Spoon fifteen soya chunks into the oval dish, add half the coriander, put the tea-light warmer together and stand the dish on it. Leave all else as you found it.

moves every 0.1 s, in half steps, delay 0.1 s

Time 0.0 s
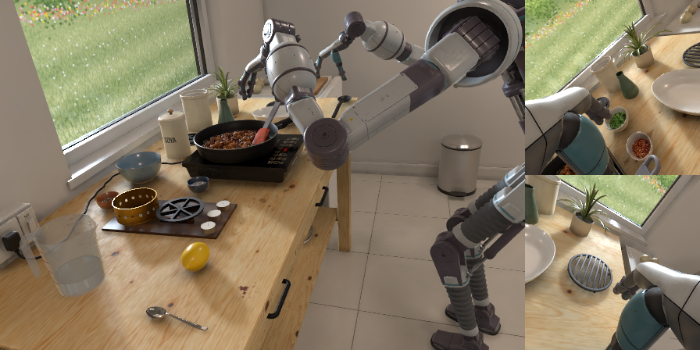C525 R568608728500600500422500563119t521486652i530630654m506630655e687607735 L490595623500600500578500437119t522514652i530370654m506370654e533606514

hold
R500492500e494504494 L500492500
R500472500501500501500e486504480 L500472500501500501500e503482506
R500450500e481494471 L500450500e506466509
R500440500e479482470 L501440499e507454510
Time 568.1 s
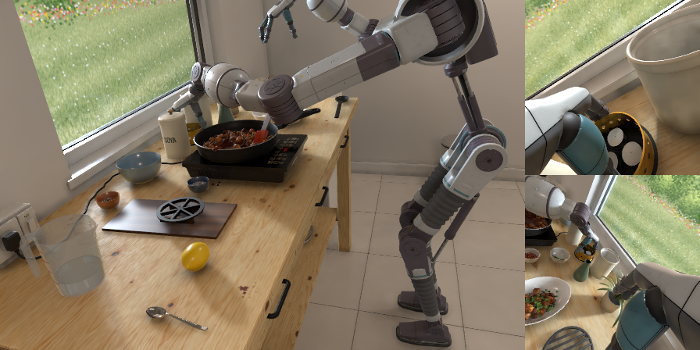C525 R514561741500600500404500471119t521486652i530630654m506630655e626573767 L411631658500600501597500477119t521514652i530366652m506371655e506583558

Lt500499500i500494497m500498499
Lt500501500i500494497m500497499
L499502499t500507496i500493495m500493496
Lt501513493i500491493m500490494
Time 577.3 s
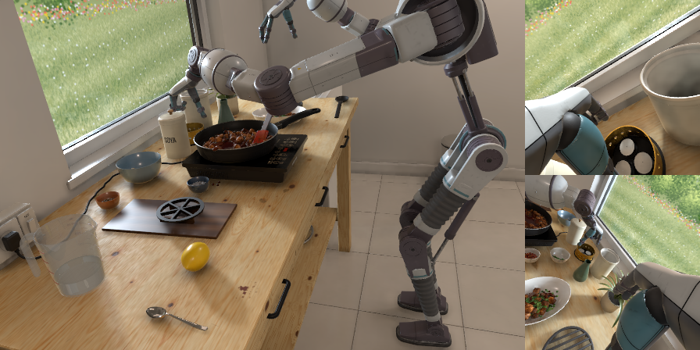C525 R514561741500600500404500471119t521486652i530630654m506630655e626573767 L411616657501600501597499477085t521514652i522370653m508446593e504576557

L501444496t500494501i500513502
L500412492t500491501i500514501
L503400489t500490500i500511500e487452493
L500396480t500490500i500510500e486448486
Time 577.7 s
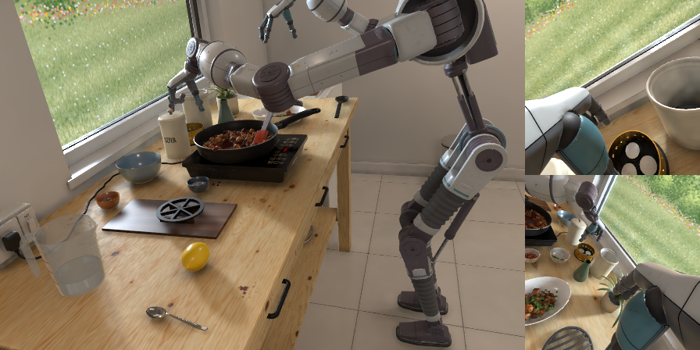C525 R514561741500600500404500471119t521486652i530630654m506630655e626573767 L411604656501600501597500477070t521506653i522385655m508446593e502570556

L503408469t500489500i500511500
L505430451t500489500i500511500
L507444435t500489500i500511500
L507466415t500489500i500505500
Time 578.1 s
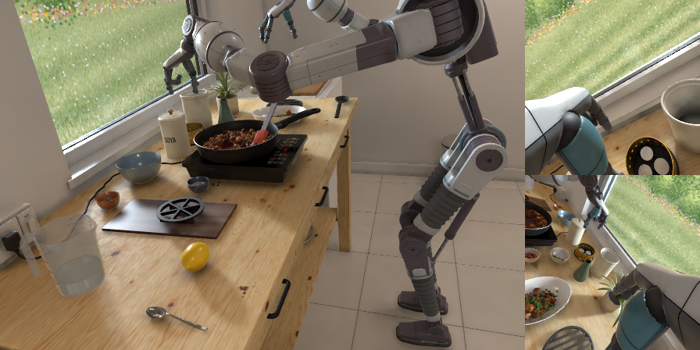C525 R514561741500600500404500471119t521486652i530630654m506630655e626573767 L412586649500600501597500477050t521493653i521399655m508446593e500563548

L510484401t500489500i500505500
L512494391t500499500i500502500e514504403
L512496386t501496500i501509499m500500498
L513500384t500499500i500502500m501500500
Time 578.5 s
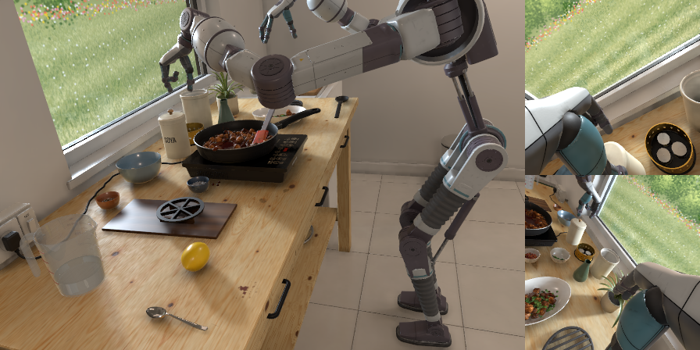C525 R514561741500600500404500471119t521486652i530630654m506630655e626573767 L414582628500600501597500477038t521484653i522404655m508446593e503565528

L514502383500502497500t500495500m500500501
L513500384t500499500i500499500m500500501
L513502384t501492499i501508499m500500498e537496406
L513500384499500499500t500499500i500499500m500499500e538492407
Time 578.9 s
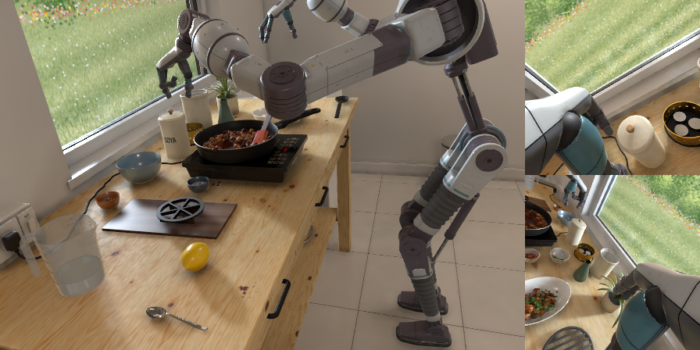C525 R514561741500600500404500471119t521486652i530630654m506630655e627573767 L417582604500600501597500476033t522480653i522407654m509446593e510566508

L513500384t499499500m500500501e541492410
L512502386e545496414
L512498386500502500500e548490417
L513502387e554490420
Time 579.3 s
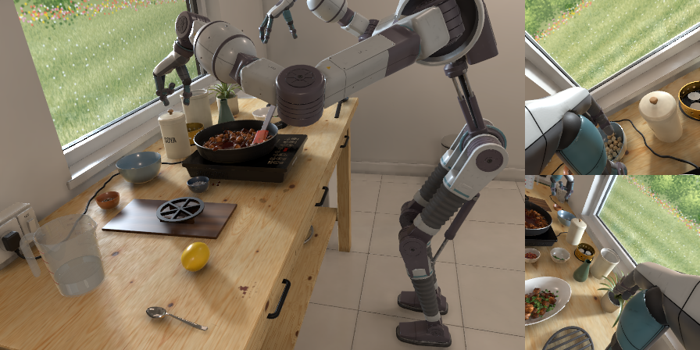C525 R514560741500600500404500471119t521486652i530630654m506630655e626573767 L420582580500600501597500476032t521478653i522406654m509446593e520565489

L513506387e553488423
L513512390
L514522391
L511526394
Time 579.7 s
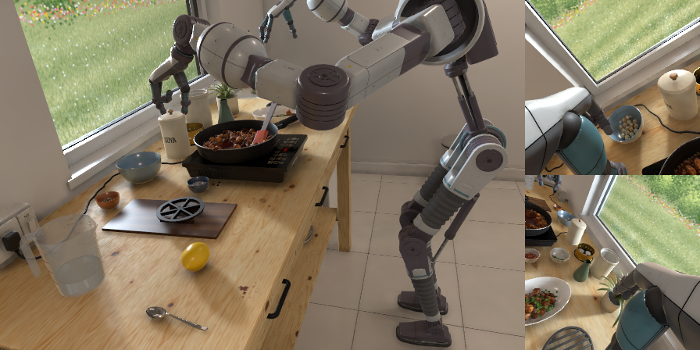C525 R514561741500600500404500471119t521486652i530630654m506630655e626573767 L423584556500600500597500475032t521478653i522406654m509446593e532562474

L511536397
L510546401
L510552404500502500500
L511562405
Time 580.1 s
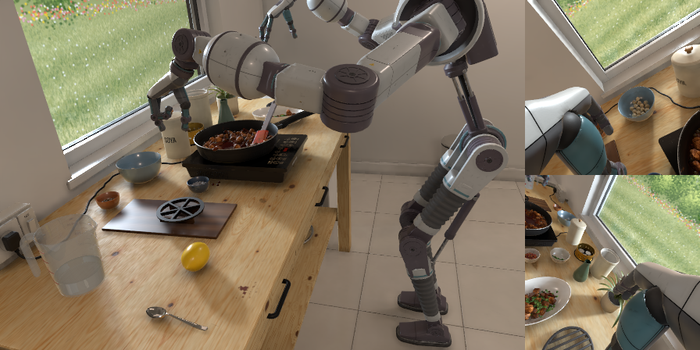C525 R514560741500600500404500471119t521486652i530630654m506630655e626573767 L425592535500600500597500475032t521478653i522406654m509446593e544560462

L511568408
L513570410e547476463
L511570411
L510566412
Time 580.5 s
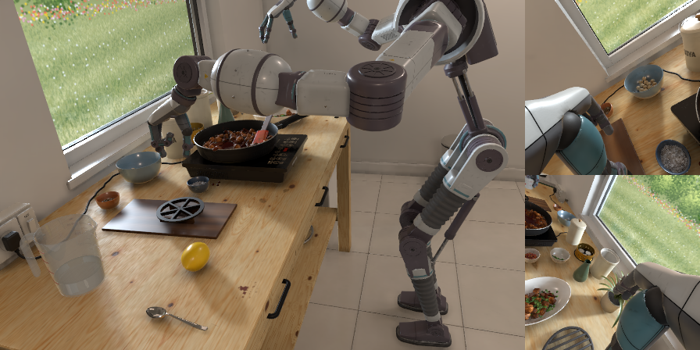C525 R514560741500600500404500471119t521486652i530630654m506630655e626573767 L427606516500600500597500474032t521478653i522406654m509446593e555556454

L508564420
L507550435
L506536455
L503520475
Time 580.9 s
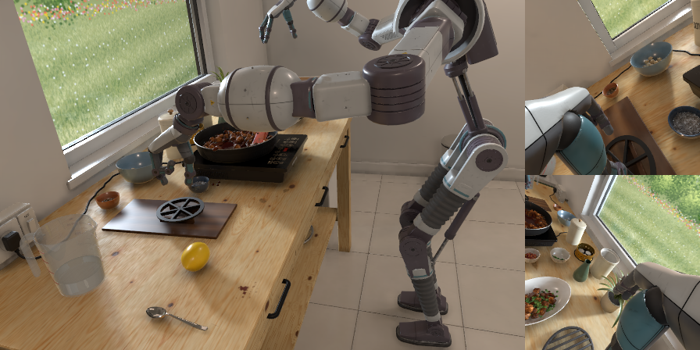C525 R514560741500600500404500471119t521486652i530630654m506630655e626573767 L429618501500600501597500474032t521478653i522406654m509446593e560554450

hold
hold
hold
hold
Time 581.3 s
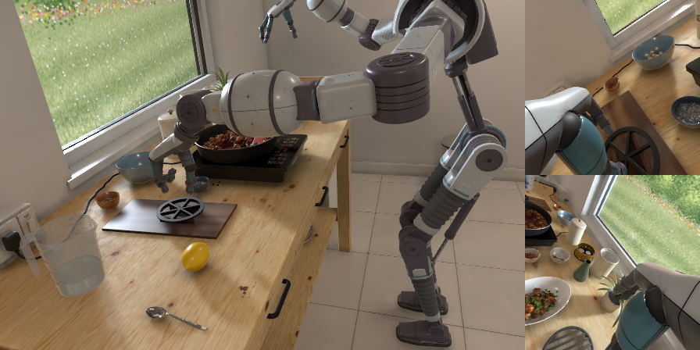C525 R514561741500600500404500471119t521486652i530630654m506630655e626573767 L429620499500600501597500474032t521478653i522406654m509446593e560554450

hold
hold
hold
hold
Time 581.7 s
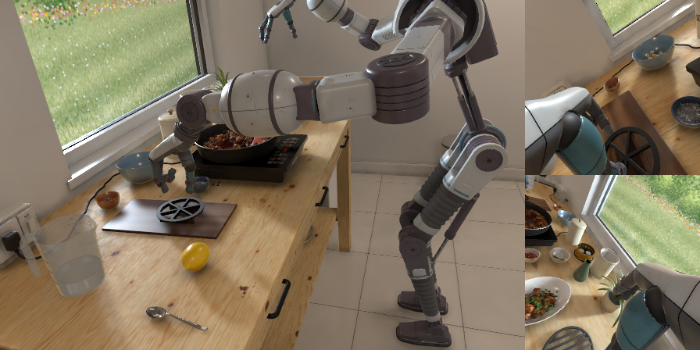C525 R514561741500600500404500471119t521486652i530630654m506630655e626573767 L429620499500600501597500474032t521478653i522406654m509446593e560554450

hold
hold
hold
hold
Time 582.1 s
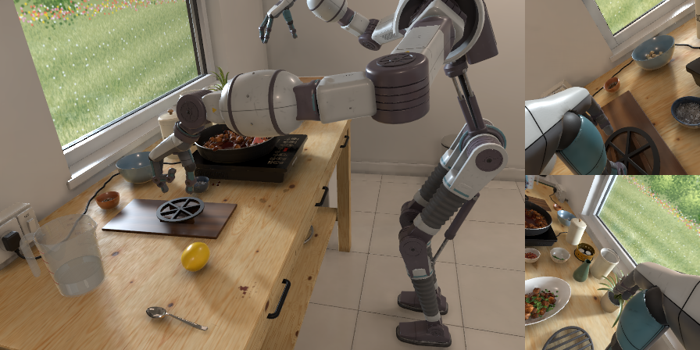C525 R514561741500600500404500471119t521486652i530630654m506630655e626573767 L429620499500600501597500474032t521478653i522406654m509446593e560554450

hold
hold
hold
hold
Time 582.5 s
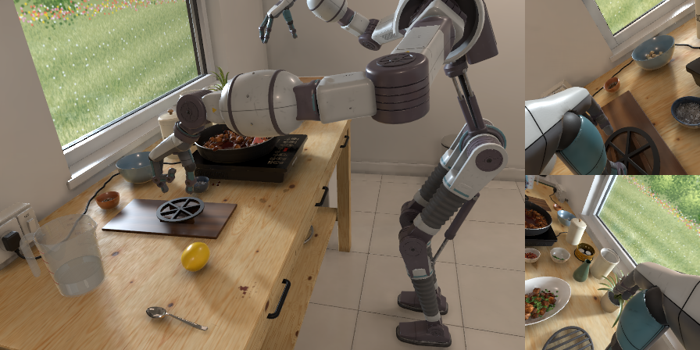C525 R514561741500600500404500471119t521486652i530630654m506630655e626573767 L429620499500600501597500474032t521478653i522406654m509446593e560554450

hold
hold
hold
hold
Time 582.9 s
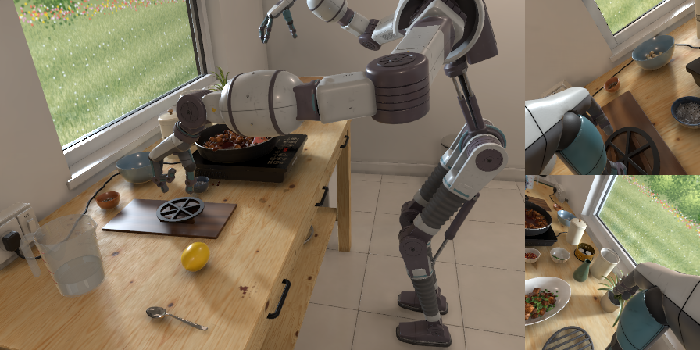C525 R514561741500600500404500471119t521486652i530630654m506630655e626573767 L429620499500600501597500474032t521478653i522406654m509446593e560554450

hold
hold
hold
hold
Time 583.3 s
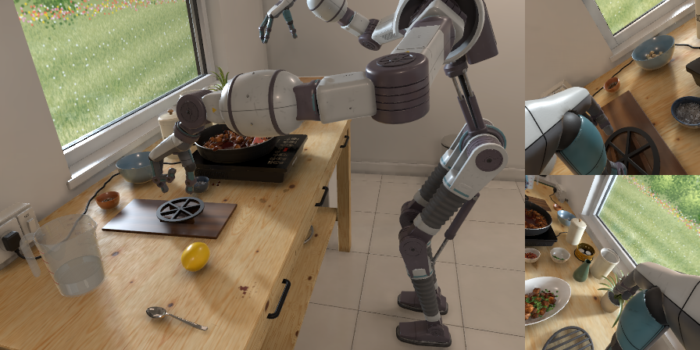C525 R514561741500600500404500471119t521486652i530630654m506630655e626573767 L429620499500600501597500474032t521478653i522406654m509446593e560554450

hold
hold
hold
hold
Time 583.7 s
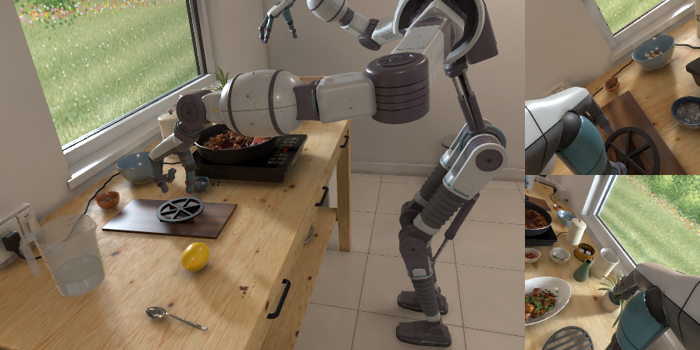C525 R514561741500600500404500471119t521486652i530630654m506630655e626573767 L429620499500600501597500474032t521478653i522406654m509446593e560554450

hold
hold
hold
hold
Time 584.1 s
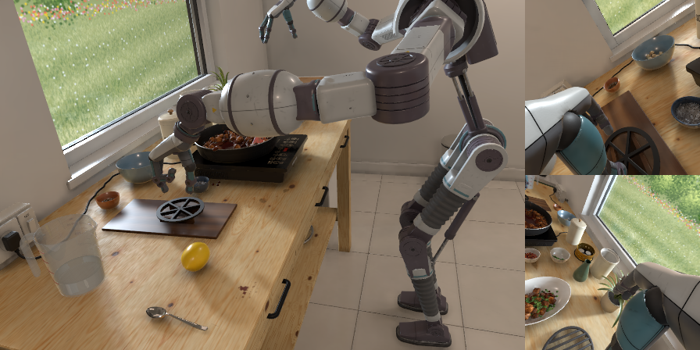C525 R514561741500600500404500471119t521486652i530630654m506630655e626573767 L429620499500600501597500474032t521478653i522406654m509446593e560554450

hold
hold
hold
hold
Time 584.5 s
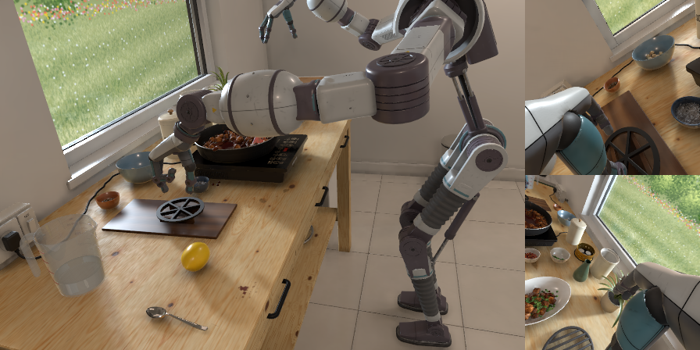C525 R514561741500600500404500471119t521486652i530630654m506630655e626573767 L429620499500600501597500474032t521478653i522406654m509446593e560554450

hold
hold
hold
hold
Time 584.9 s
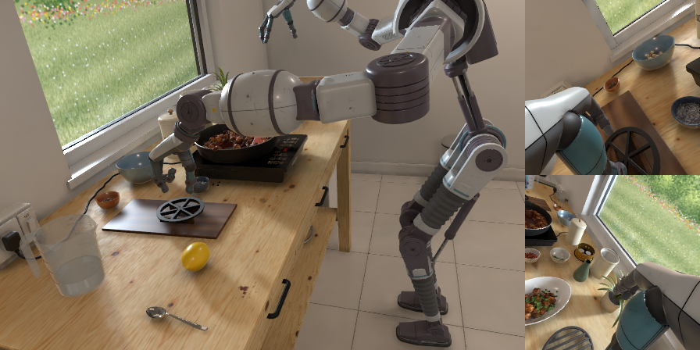C525 R514561741500600500404500471119t521486652i530630654m506630655e626573767 L429620499500600501597500474032t521478653i522406654m509446593e560554450

hold
hold
hold
hold
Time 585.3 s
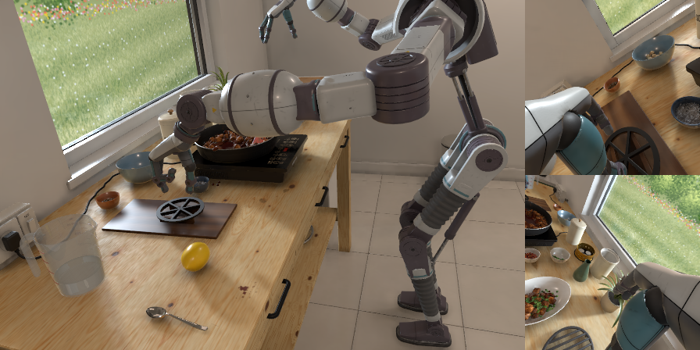C525 R514561741500600500404500471119t521486652i530630654m506630655e626573767 L429620499500600501597500474032t521478653i522406654m509446593e560554450

hold
hold
hold
hold
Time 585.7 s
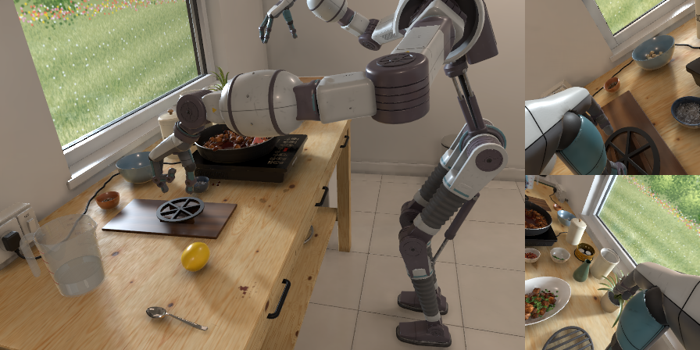C525 R514561741500600500404500471119t521486652i530630654m506630655e626573767 L429620499500600501597500474032t521478653i522406654m509446593e560554450

hold
hold
hold
hold
